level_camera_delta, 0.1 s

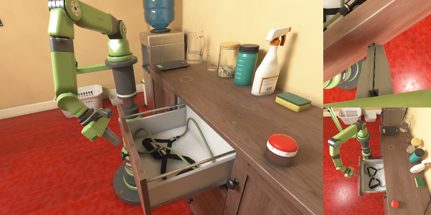R -176 424 489, 57 82 -1, 0 -1 -100, 0. Camera 578, -3 49 87, 100 6 0

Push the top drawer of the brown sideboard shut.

R531500512500501499500
